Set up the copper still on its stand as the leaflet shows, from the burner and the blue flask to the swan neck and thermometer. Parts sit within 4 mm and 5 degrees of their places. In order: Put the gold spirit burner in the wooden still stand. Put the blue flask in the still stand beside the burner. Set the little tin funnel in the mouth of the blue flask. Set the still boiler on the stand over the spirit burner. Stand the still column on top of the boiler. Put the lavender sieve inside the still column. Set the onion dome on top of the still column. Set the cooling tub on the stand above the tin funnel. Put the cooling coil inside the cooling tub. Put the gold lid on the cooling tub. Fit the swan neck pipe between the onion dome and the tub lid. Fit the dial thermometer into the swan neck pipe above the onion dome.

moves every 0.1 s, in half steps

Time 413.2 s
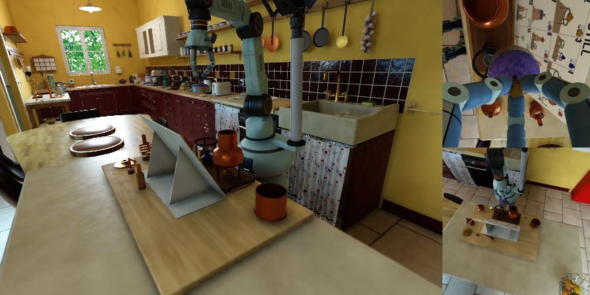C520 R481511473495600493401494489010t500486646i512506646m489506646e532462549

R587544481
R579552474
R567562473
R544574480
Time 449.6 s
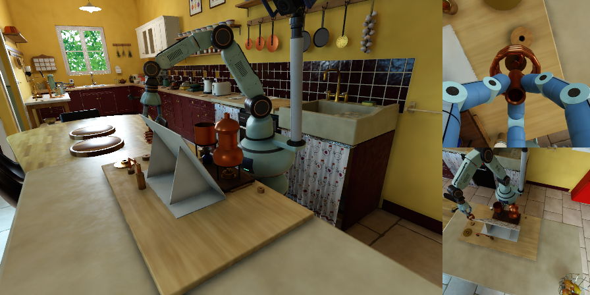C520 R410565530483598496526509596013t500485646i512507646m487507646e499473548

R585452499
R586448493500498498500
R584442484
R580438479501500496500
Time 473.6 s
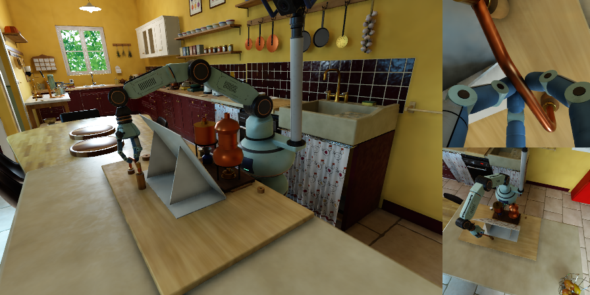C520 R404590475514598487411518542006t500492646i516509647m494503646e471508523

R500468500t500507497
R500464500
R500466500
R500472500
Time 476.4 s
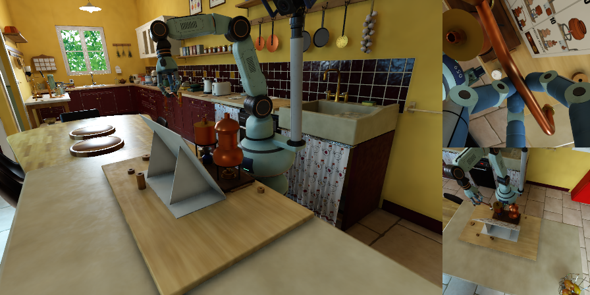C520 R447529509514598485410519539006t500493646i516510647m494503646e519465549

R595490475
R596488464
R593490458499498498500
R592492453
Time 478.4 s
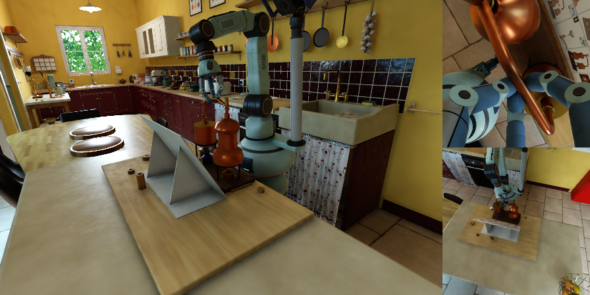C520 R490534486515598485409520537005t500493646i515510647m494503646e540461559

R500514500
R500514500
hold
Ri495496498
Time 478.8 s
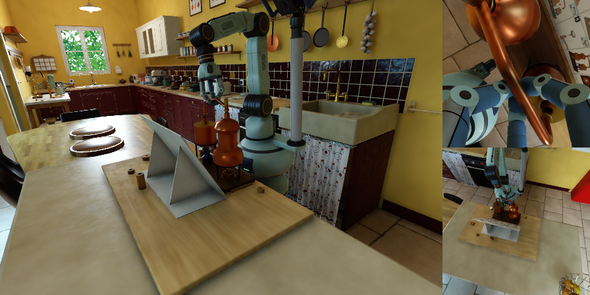C520 R490536486515598485409520537000t500493646i509506644m495504646e539461559

hold
R500500500
R500498500
R500488500
R500476500
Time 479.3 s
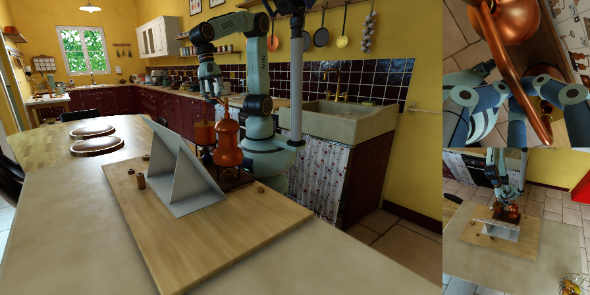C520 R490535486515598485409520537000t500493646i509505645m495504646e540461559

R500470500i495497497
R500474502
R500484500
hold
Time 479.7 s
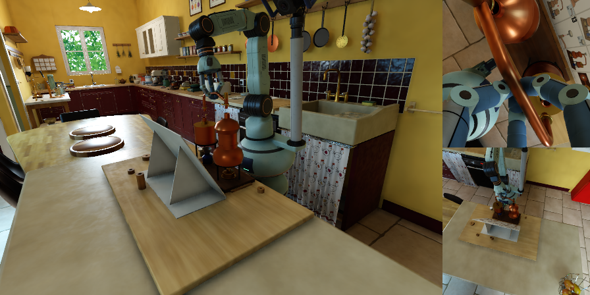C520 R490530486515598485409520537000t500493646i509505645m495504646e540461559

R500498500
hold
R500500500
R500506500496498499500
R498514500492498500500
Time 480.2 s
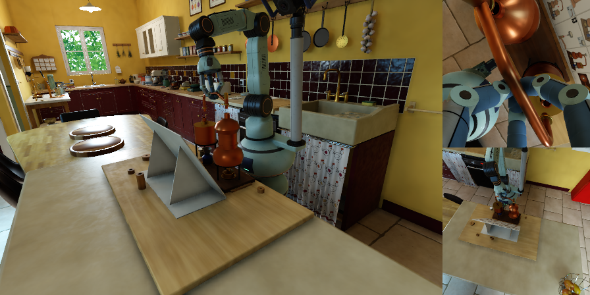C520 R490531486515597484409521536000t500493646i509505645m495504646e540461559

R498516500490498499500
R498514500492496500500
R500508502496498501500
R500502500t500506497
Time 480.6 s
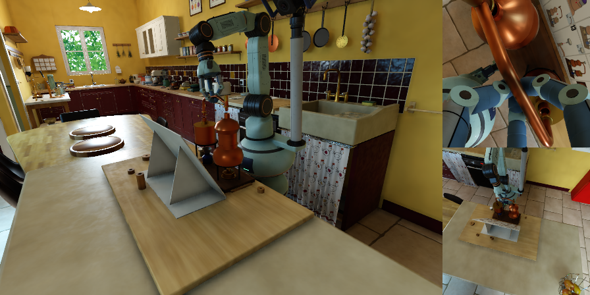C520 R490534486516596478408522533000t500493646i509505645m495504646e541461560

hold
hold
R500504500500498502500
R500508500497498503500
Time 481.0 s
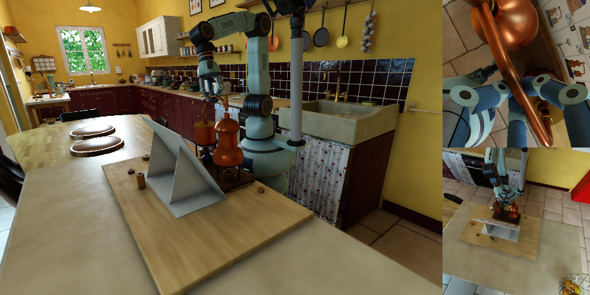C520 R490534486515596478408522533000t500494646i509505645m495504646e542461560

R502510500
R502512500
R500512500
R498514500
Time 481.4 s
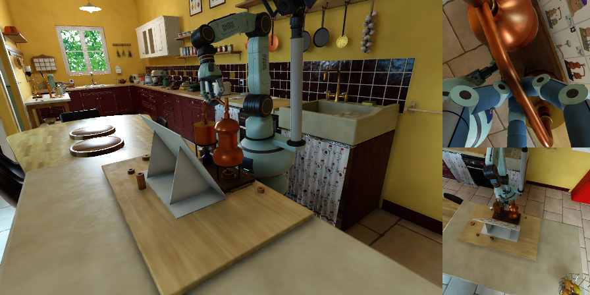C520 R490537486514596477408521532000t500494646i509505645m495504646e542461561

R500514500
R500512500
R500506500
hold
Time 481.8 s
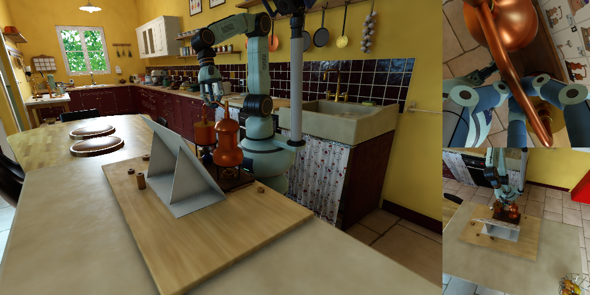C520 R490539486514596477408521532000t500494646i509505644m495504646e541461560

hold
Rt500503499i498499499m504497498
Rt500499500i499500500m501500500
Rt500498500i502501500m498501500
Rt500496500i504502500m497502500
Rt500489500i511506501m489506500
Rt500485500i515508501m486508500
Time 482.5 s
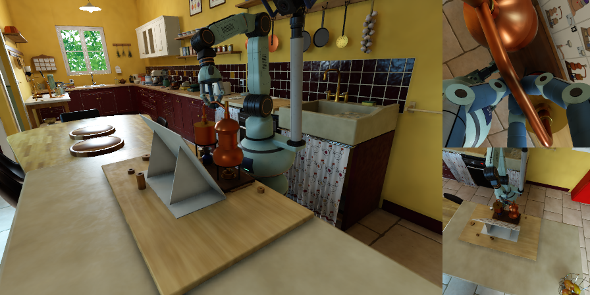C520 R490539486514596477408521532009t500488646i513508645m491506647e541461560

Rt500487500i510505501
Ri504502501m492504500
hold
hold
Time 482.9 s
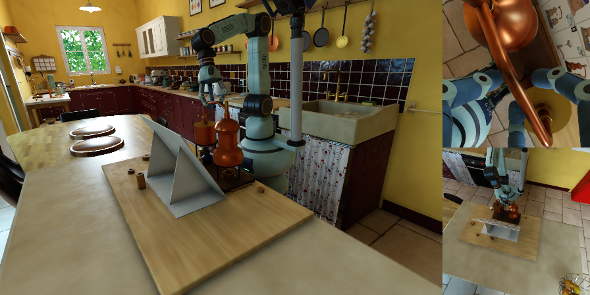C520 R490539486514596477408521532034t500475646i522513646m479513647e541461560

hold
hold
R500482500
R500462502t500493500i505503500m495503500
R497448503t500489500i510505500m490505500
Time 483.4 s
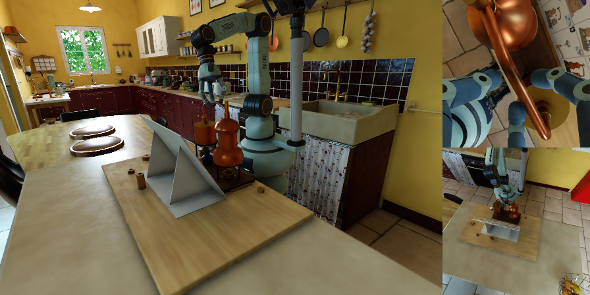C520 R490535486514596477408521532036t500474646i522513646m478513647e542461561

R489444510i509505500
R466454527500504498500m494503500
R441470545500508498500
R428494556502514500500
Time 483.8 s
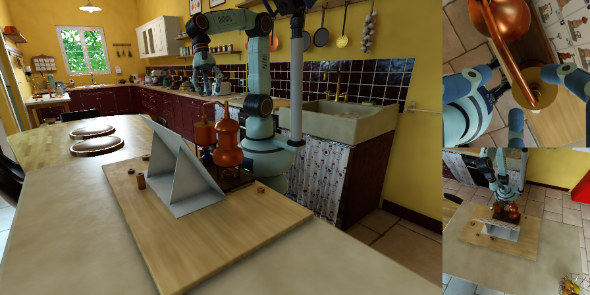C520 R483525491514596477409522535055t500465646i531518646m469518647e542461560

R423512559502518500500
R426528556502520500500
R426542556502520500500
R429550552504520501500
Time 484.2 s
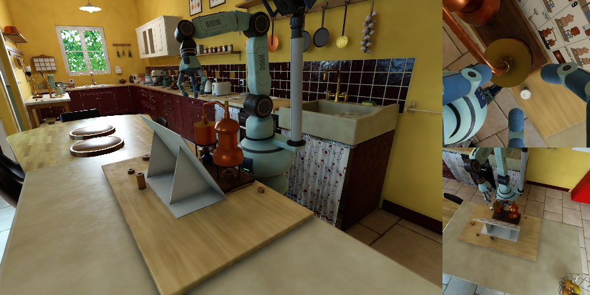C520 R467531504511596475415522547055t500464646i531518646m469518647e538461556

R430554548504520501500
R434558547504520501500
R438562548504522501500
R447568548505522503500
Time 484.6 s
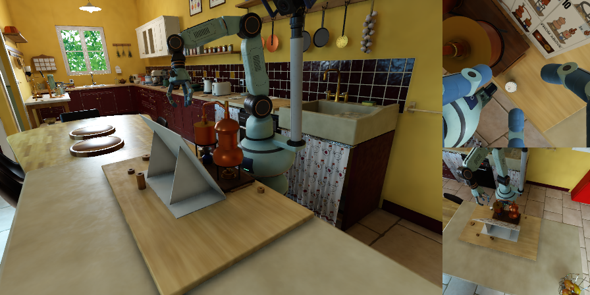C520 R452543515508597476423521560056t500464646i531518646m469518647e529462553

R457574549505520503500
R476582547504520501500
R493586544504520501500
R515588539505520503500
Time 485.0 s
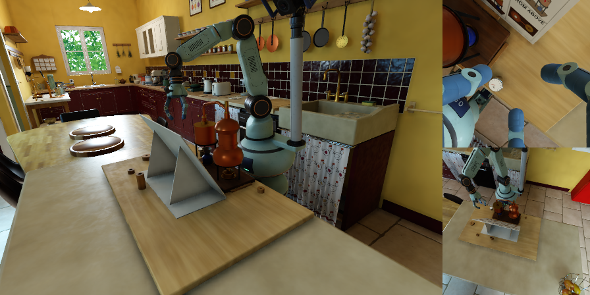C520 R446560525504597478433519572056t500464646i531518646m469518647e522464553

R533586533505520503500
R549580527506520501500
R558578525506522501500
R557572521506520501500
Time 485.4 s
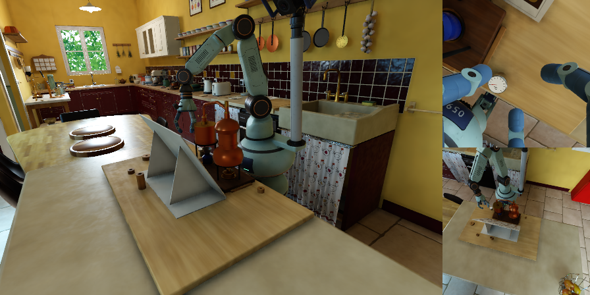C520 R455578531499598481445515582056t500464646i531518646m469518647e524463553

R555570518506518500500
R550562515506516500500
R540550512506512501500
R529538509504510501500
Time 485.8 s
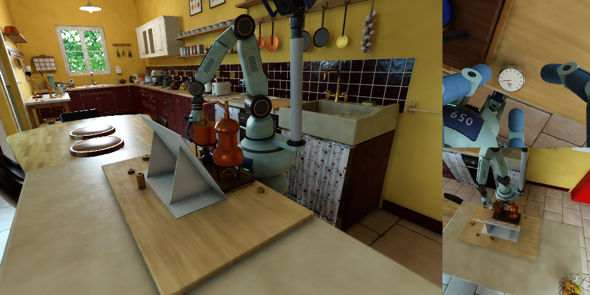C520 R465592535497599485455512589056t500464646i531518646m469518647e523463553

R519528507502506500500
R511516505502504500500
R504506501
hold
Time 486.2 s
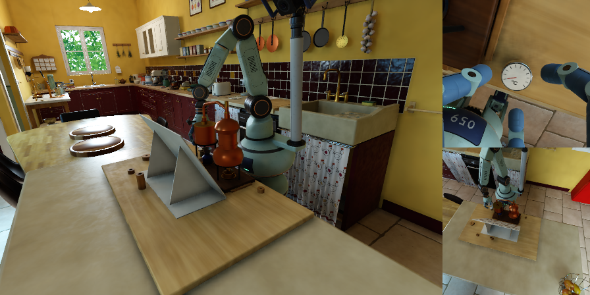C520 R468596536496599487458510590056t500464646i531518646m469518647e522464552

hold
R499514498
R497530495
R499534496
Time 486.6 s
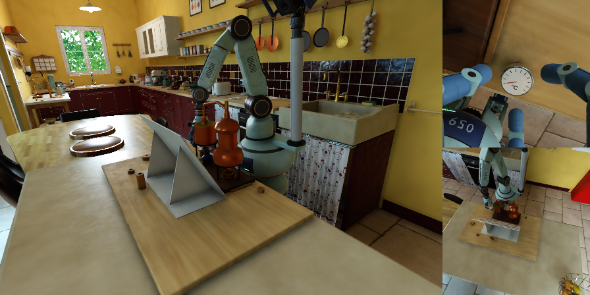C520 R468599535496599487458510590056t500464646i531518646m469518647e518465552

R500528498
R500516500
hold
hold
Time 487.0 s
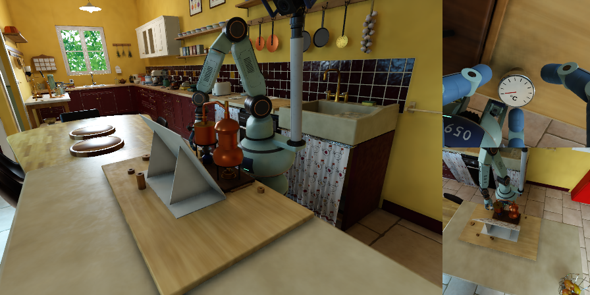C520 R468603535496599487458510590056t500464646i531518646m469518647e514466551

Rt500504500i496498500m505497500
hold
Rt500504500i496498500
Rt500504500i496498500m505497500
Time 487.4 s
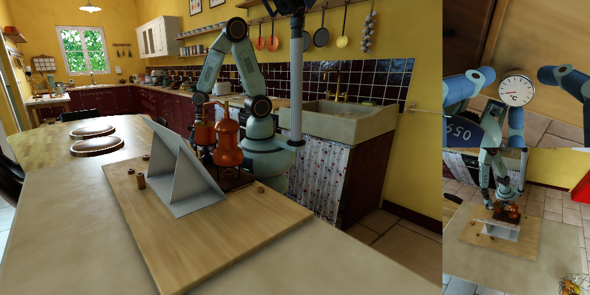C520 R468603535496599487458510590046t500469646i527516646m473515647e514466551

Rt500504500i496498500m505497500
Rt500504500i496498500
Rt500504500i496498500m505497500
Rt500504500i496498500m505497500
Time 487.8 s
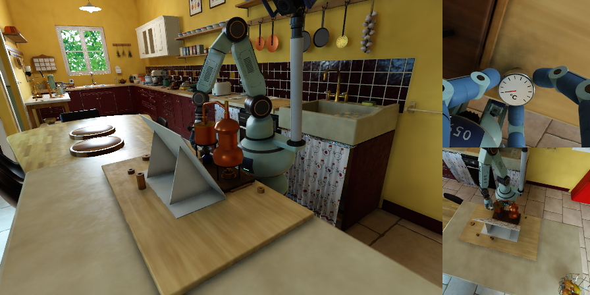C520 R468603535496599487458510590036t500474646i523513646m478513647e514466551

Rt500504500i496498500m501500500
R500500500t500499500i496497500
Rt500504499i495497498m508496497
Rt500508497i490494495m513492494
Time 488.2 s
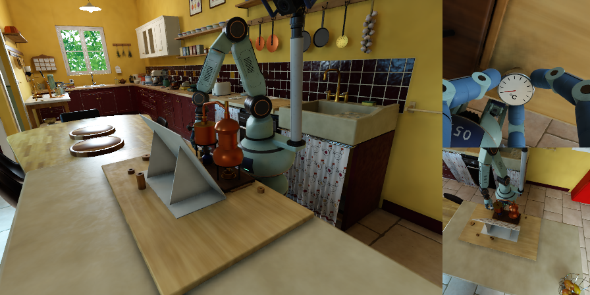C520 R468603535496599487458510590033t500474647i521512647m479512647e515466551

R500498500t500510497i490494495m514492494
R500490500i490494495m513492494
R500478500
R500472500t500509496
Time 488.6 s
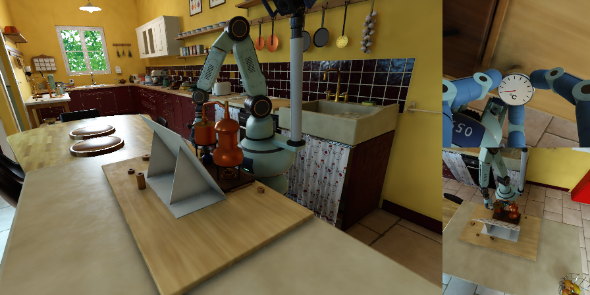C520 R468600535496599487458510590032t500475647i521512646m480512647e517465551

R500468500
R500470500
R500472500
R500484500
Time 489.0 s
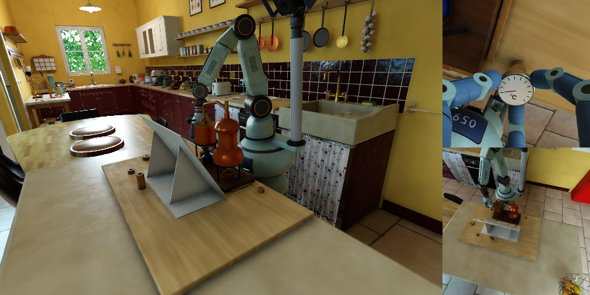C520 R468594535496599487458510590032t500475646i521512646m480512647e524463553

hold
hold
R511486497
R524470494
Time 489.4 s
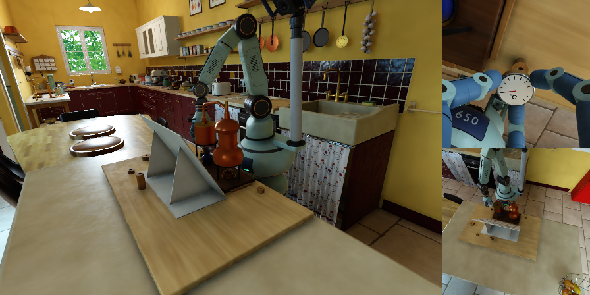C520 R469592535496599487458510590032t500475646i521512646m480512647e526463553

R542458490
R555450487i490495496m512491495
R564442483i489494495m512491494
R566434482t500511496i487493494m514490493
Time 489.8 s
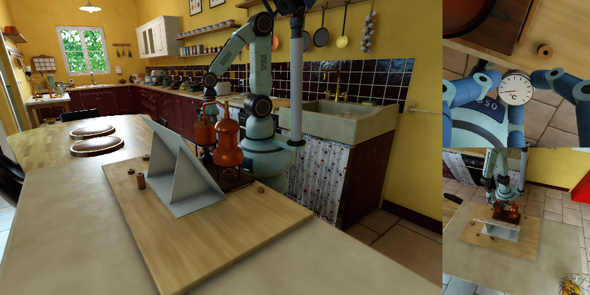C520 R481580532495599487458510590032t500475646i520512646m479511647e545461558

R559424478499500498500t500512495i486492493m516489492
R548416475m517489491
R532410473
R518408471t500513495
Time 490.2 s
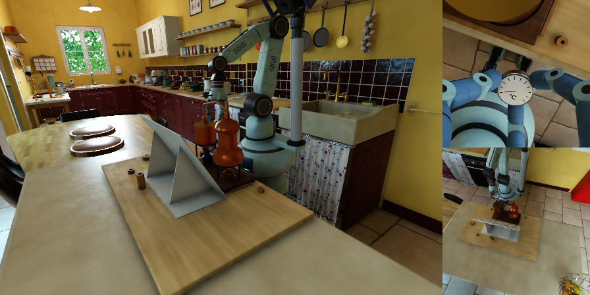C520 R491561526496599487458510590031t500475646i520512646m479511647e564463568

R503404470
R493402469
R487404468
R484406467
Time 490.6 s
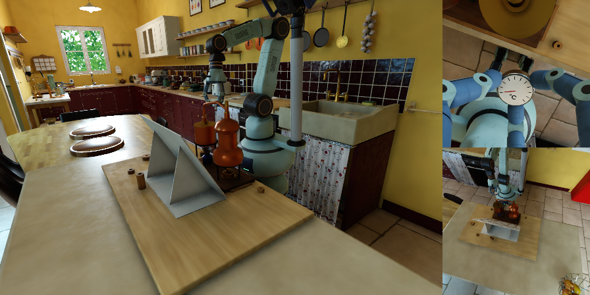C520 R490540520496599487458511590031t500475646i520512646m479511647e566464573

R483406463
R485410455
R491418444
R500426434
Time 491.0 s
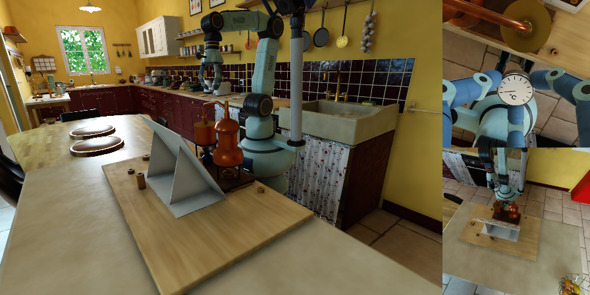C520 R487521509496599487459511590031t500475646i520512646m479511647e559463573

R509440424
R517456416
R527474410
R534488407
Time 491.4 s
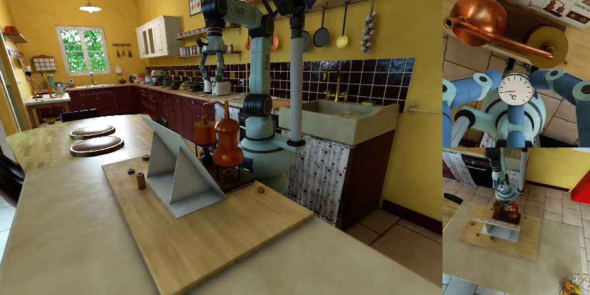C520 R492513491496599487459510590031t500475646i520512646m479511647e548461570

R536498408
R534502414
R531504425
R526504438
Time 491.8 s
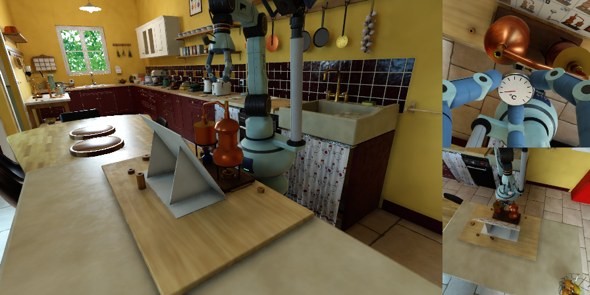C520 R499513473496599487459510590031t500475646i520512646m479511647e539461561

R518506453
R513506466t500509497i492494497m512492495
R506504483
hold
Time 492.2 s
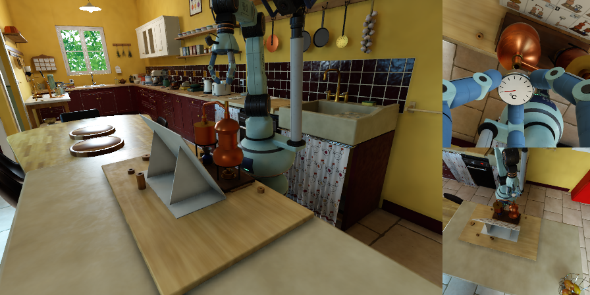C520 R502514467496599487459511590032t500475646i521512646m480511647e537461556

R500500500i491494496
hold
R500502500
R500514500
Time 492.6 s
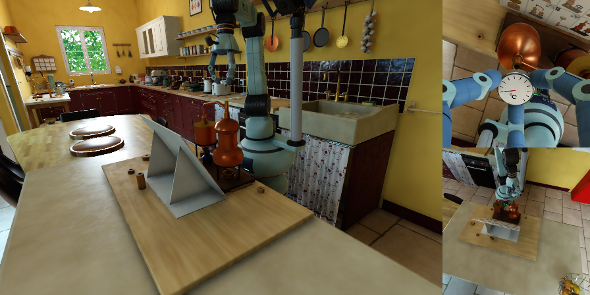C520 R502515467496599486459511590032t500475646i521512646m480511647e537461557

R502526500
R502532500
R502532499
R502528499500500498500
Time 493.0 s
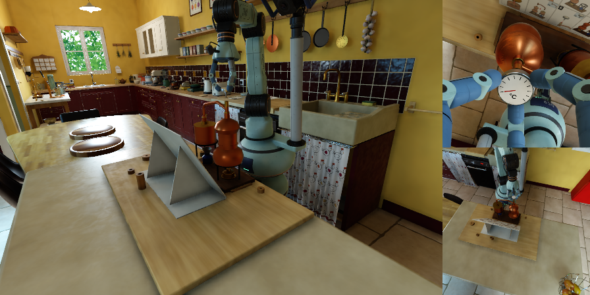C520 R502522467497599486459511590032t500475646i521512646m480511647e537461557

R500520500
R500516500m511491494
R500512500
R500508500
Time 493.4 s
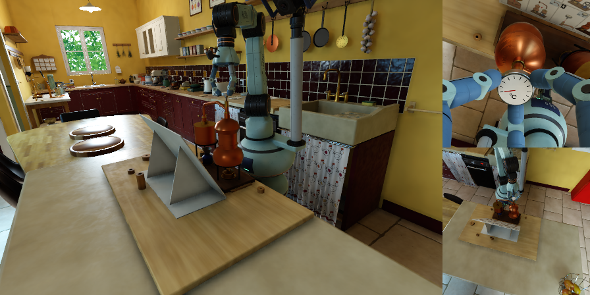C520 R502525467497599486459511590032t500475646i521512646m480511647e537461557

hold
hold
hold
R502508500
R502516500
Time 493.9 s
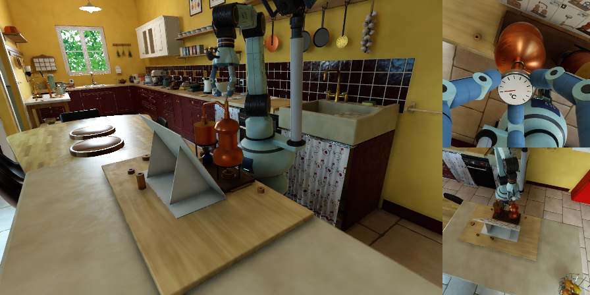C520 R502526467497599486459511590032t500475646i521511646m480511647e537461557

R500518500
R500514500
R500508500
Rt500511496i490495496
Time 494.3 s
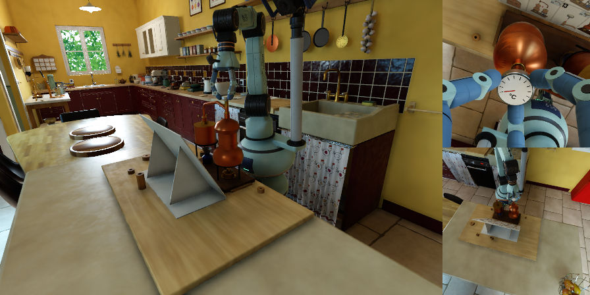C520 R502528467497599486459511590032t500475646i521511646m480511647e537461557

Rt500512495i488494495m512490494
Rt500513494i487493494m514489492
Rt500511496i489494496m511491495
Rt500503499i496498499m504497499
Rt500499500i501500500m499501500
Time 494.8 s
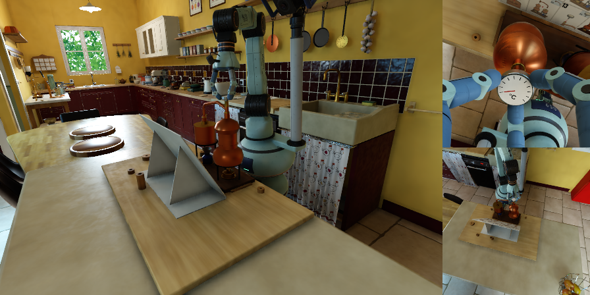C520 R502528467497599486459511590033t500474646i521512646m479511647e537461557

Rt500497500i503502500m497502500
Rt500495500i505503500m496502500
Rt500492500i507504500m492505499
Rt500495500
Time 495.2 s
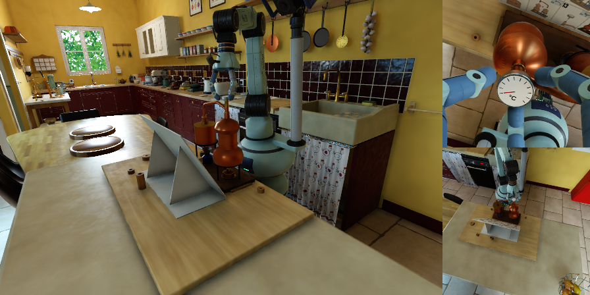C520 R502529467497599486459511590046t500468646i527515646m474515646e537461556

Ri503502500m496503500
hold
hold
R500482500
R500464500t500494500i506504500m495503500
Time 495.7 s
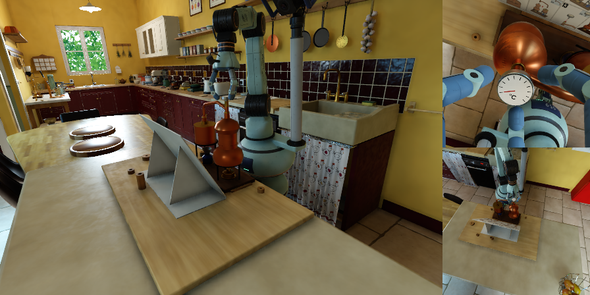C520 R502527467497599486459511590050t500467646i528516646m471517647e537461557

R500448500t500482500i516510500m484509500
R500438500t500482500i517510500m484510500
R503428505t500487500i512507500m488507500
R505426512
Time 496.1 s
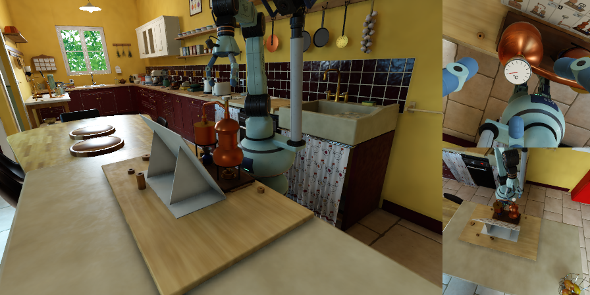C520 R502514467497599486459511590085t500449646i544525646m456525647e537461557

R505428514
R505438514
R504454509
R501466504
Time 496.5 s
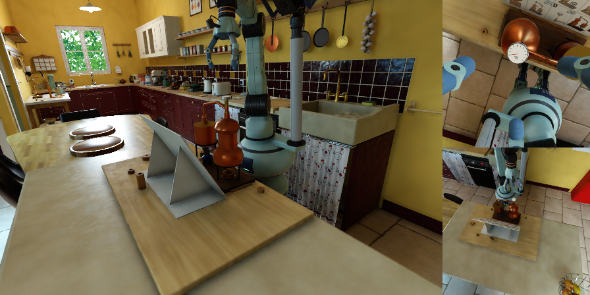C520 R504501470497599486459511590089t500447647i545526646m455526647e537461557

R500482502
R500494500
hold
hold
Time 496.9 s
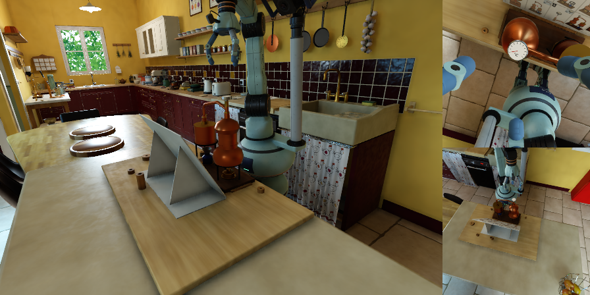C520 R504498470497599486459511590089t500447647i545526646m455526647e537461557

hold
hold
hold
hold
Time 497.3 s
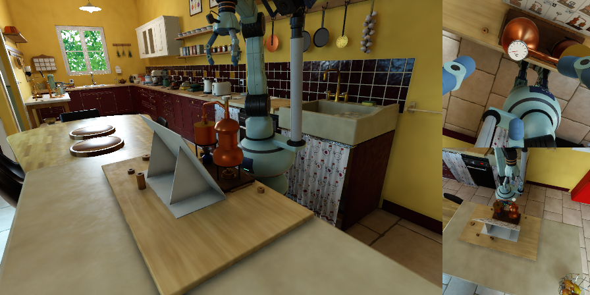C520 R504498470497599486459511590089t500447647i545526646m455526647e537461557

hold
hold
hold
hold
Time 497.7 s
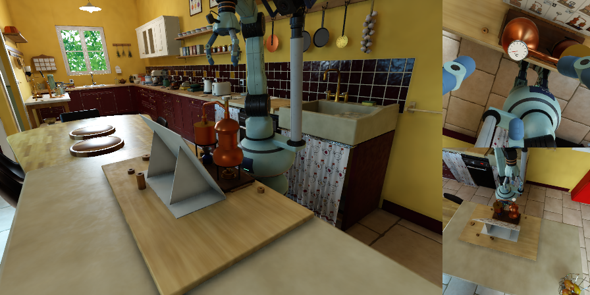C520 R504498470497599486459511590089t500447647i545526646m455526647e537461557

done
